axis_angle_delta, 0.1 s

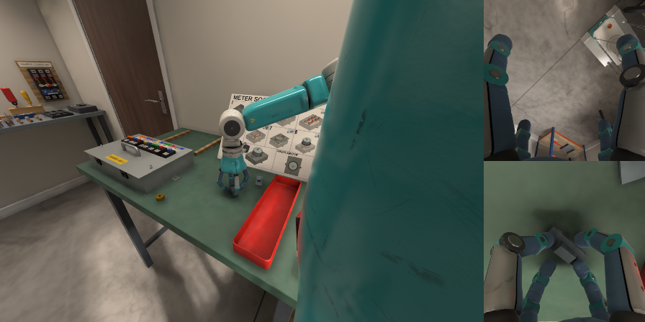R 357 -429 23, 1 1 -100, -73 69 0, 34, tips 0 -24 123, 24 0 123, 0 24 123, -23 0 123. L 494 217 447, 0 0 -100, 0 -100 0, 126, tips 0 73 123, 73 0 123, 0 -73 123, -73 0 123. Base. Head -60 30. Camera 122 -78 366, 43 -75 -50, -87 -50 0

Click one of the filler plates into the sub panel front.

right position: -0.1 0.0 -0.3; rotation: -0.76 -0.61 -0.23 0.1; gripper: 3.5; thumb: 0.0 0.0 0.0; index: 0.0 0.0 -0.1; middle: 0.0 0.0 0.0; ring: 0.0 0.0 0.0
left position: 0.0 0.0 0.0; rotation: 0.00 -1.00 0.02 0.1
base: 0.0 0.0 0.0
head: 0.1 0.0
